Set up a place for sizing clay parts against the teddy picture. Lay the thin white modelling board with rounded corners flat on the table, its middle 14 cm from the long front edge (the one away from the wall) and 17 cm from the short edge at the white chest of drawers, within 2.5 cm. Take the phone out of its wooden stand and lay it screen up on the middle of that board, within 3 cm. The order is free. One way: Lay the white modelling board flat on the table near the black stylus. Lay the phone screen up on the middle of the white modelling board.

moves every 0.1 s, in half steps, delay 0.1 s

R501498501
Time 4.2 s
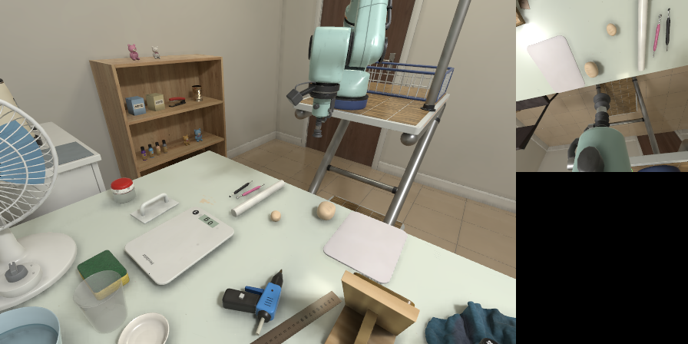C529 R538557401500600500424500565040e570432447

R509506495
R520518487
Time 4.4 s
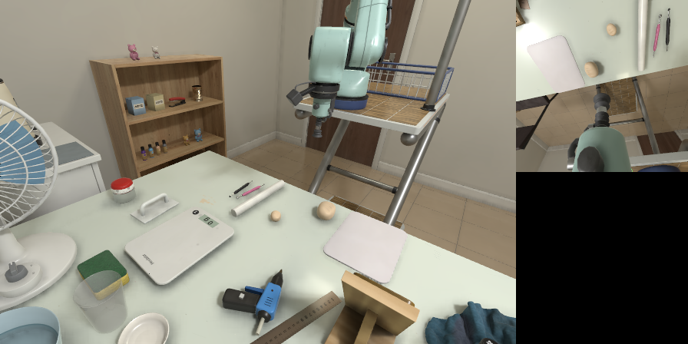C529 R539557401500600500424500565040e570432447

R534534474
R544546465
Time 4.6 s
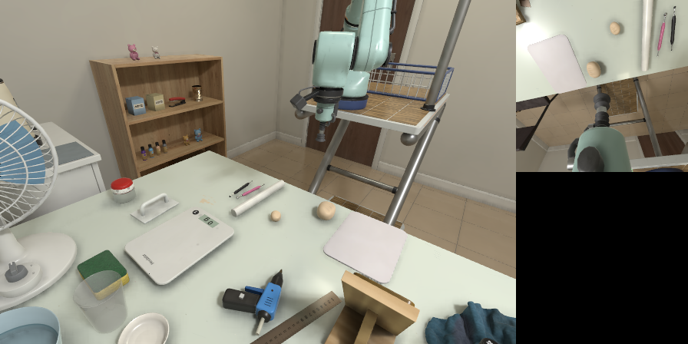C529 R541560399500600500424500565040e571433445

R553556457
R557562453
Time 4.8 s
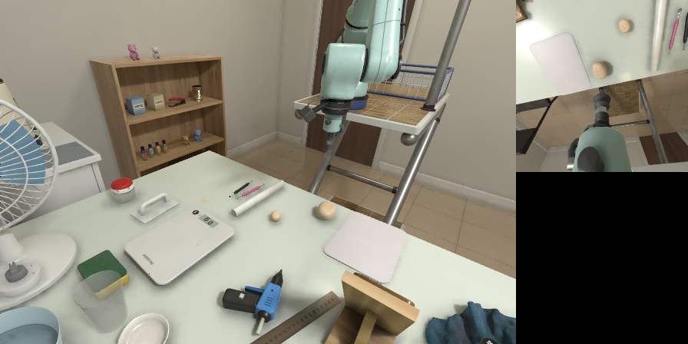C529 R546566394500600500424500565040e573437440

R559564451
R560564453
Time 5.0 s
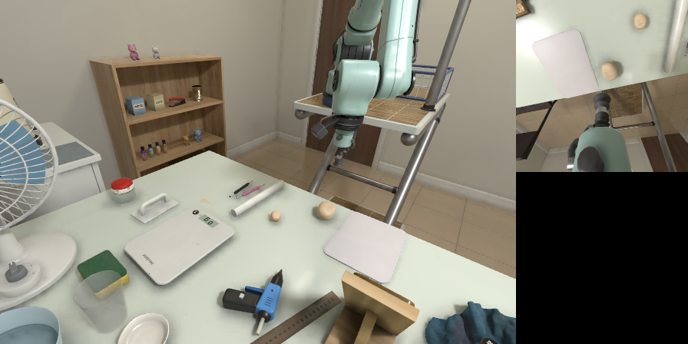C529 R553573388500600501424500565040e576442433

R560564453
R557566453
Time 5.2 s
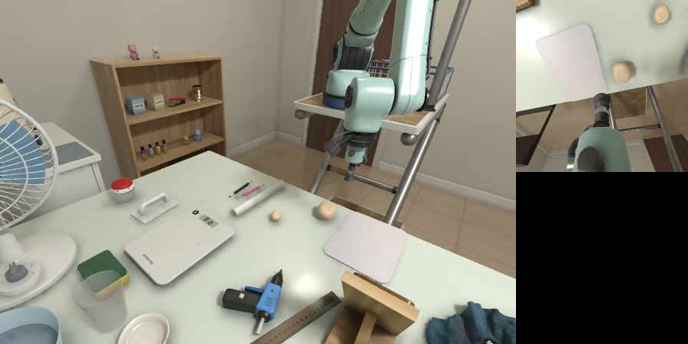C529 R559581383500600501424500565040e580448427

R553570457
R547574462
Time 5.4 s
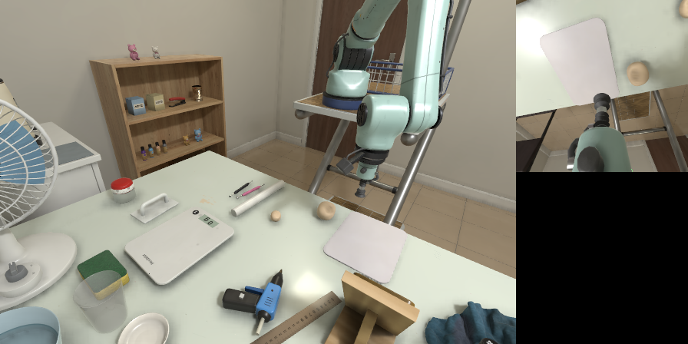C529 R565589378500600501424500565040e584455421

R537572472
R526566481
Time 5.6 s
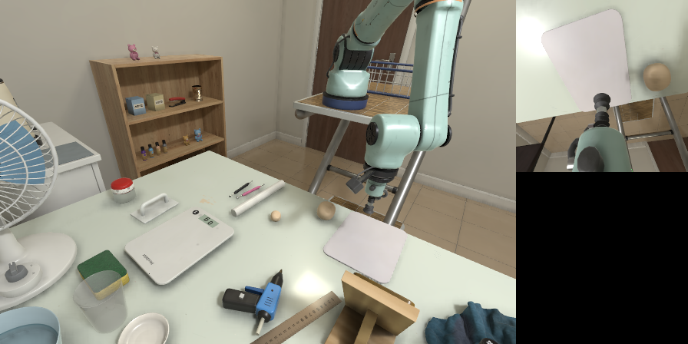C529 R570597373500600501424500565040e587463416

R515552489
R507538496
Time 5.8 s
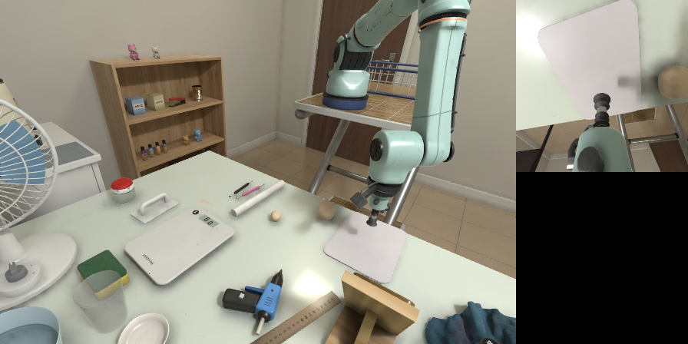C529 R573604372500600501424500565040e589470412

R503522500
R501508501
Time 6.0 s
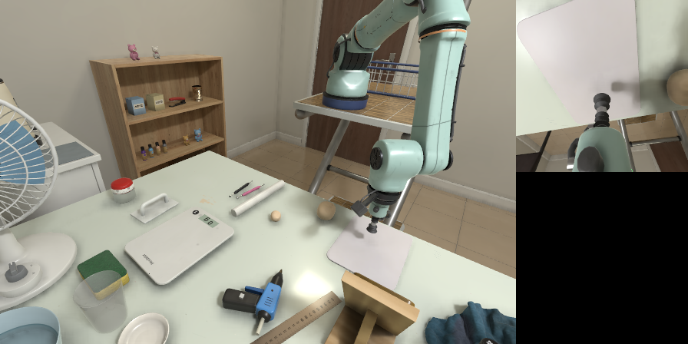C529 R573608371500600501424500565040e590474410

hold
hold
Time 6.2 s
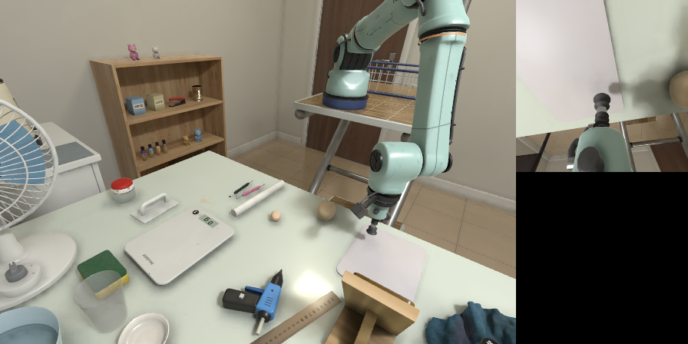C529 R573609371500600500424500565040e590475410

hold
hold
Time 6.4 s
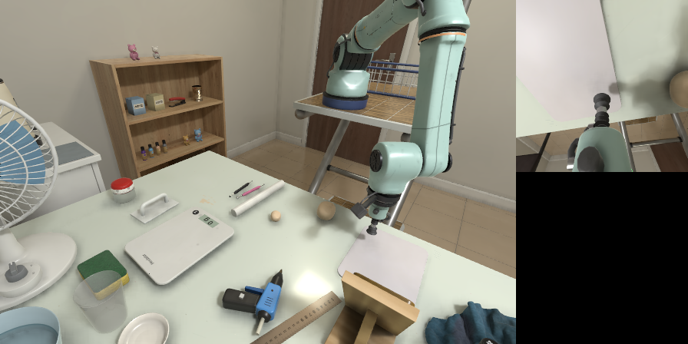C529 R573609371500600500424500565040e590475410

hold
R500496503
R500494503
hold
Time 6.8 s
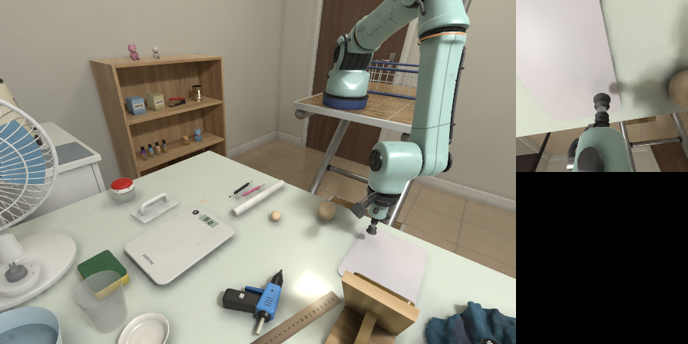C529 R573609371500600500424500565040e590475410

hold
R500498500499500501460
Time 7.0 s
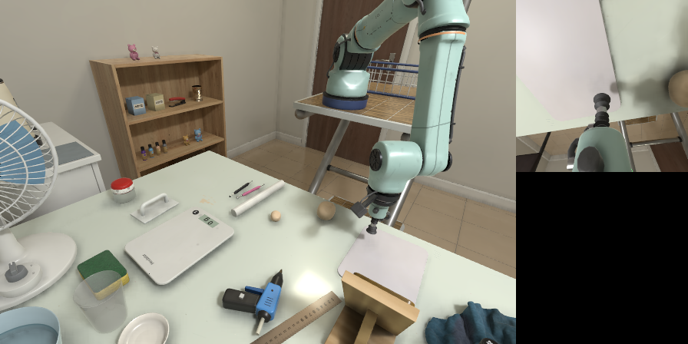C529 R573608371500600500424500565040e590475410

R503500489
R508502473500500500500
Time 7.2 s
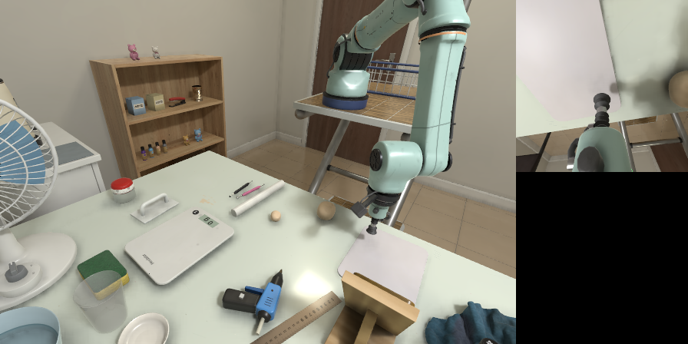C529 R573609371500600500424500565040e590475410

R509504459
R509506451
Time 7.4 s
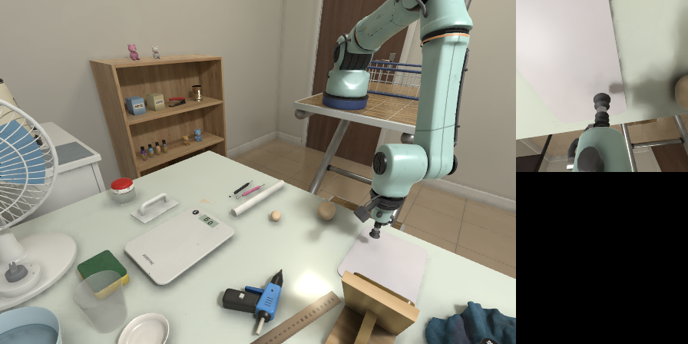C529 R574609367500600500424500565000e591476409

R510512452
R510520461
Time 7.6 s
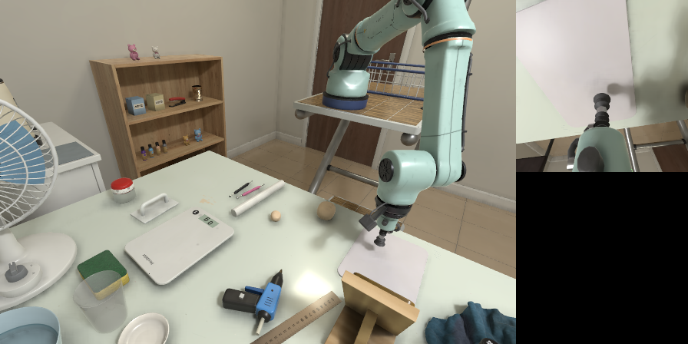C529 R575610361500600500424500565000e591480408

R507522472
R505522485
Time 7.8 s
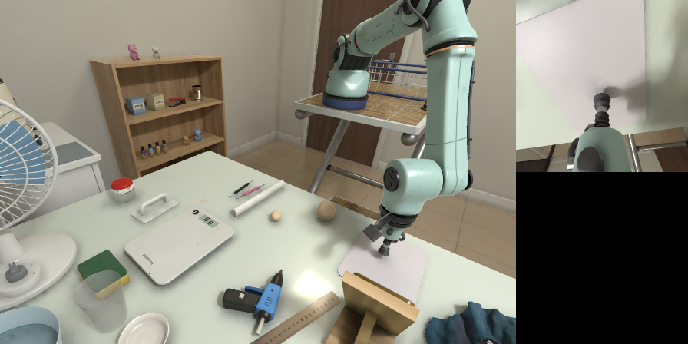C529 R576613357500600500424500565000e591484407

R503518494
R501512499
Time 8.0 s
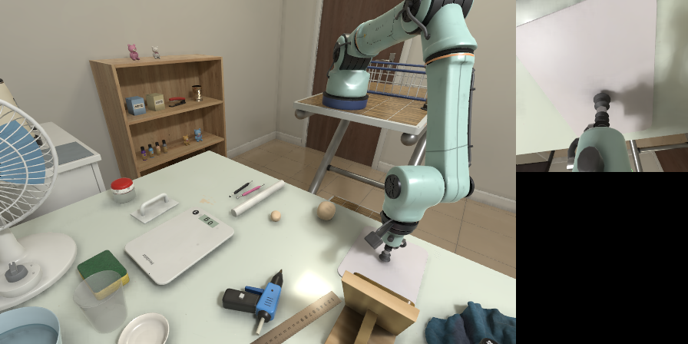C529 R576616355500600500424500565000e591487406

hold
R500500503
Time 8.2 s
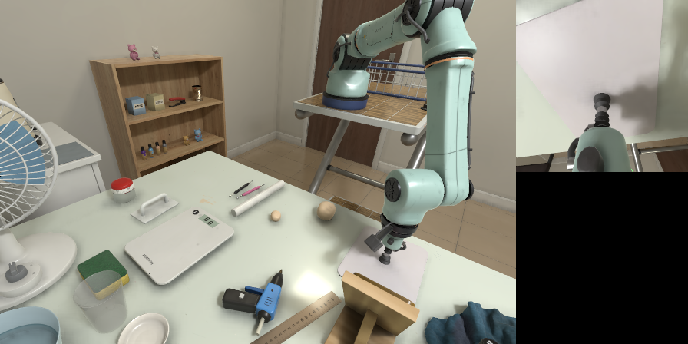C529 R577617355500600500424500565000e592489405

hold
hold
R500482500
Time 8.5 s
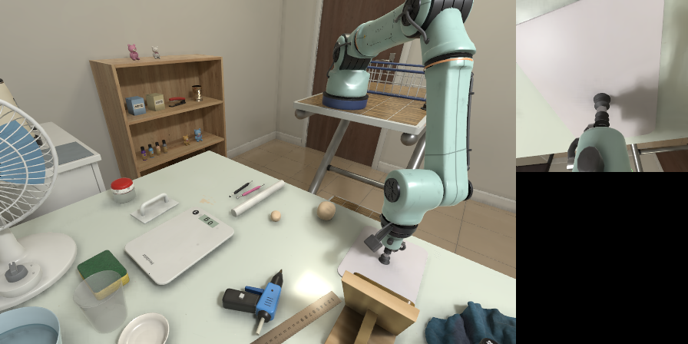C529 R576617355500600500424500565000e591489405

R499462501
R495440507
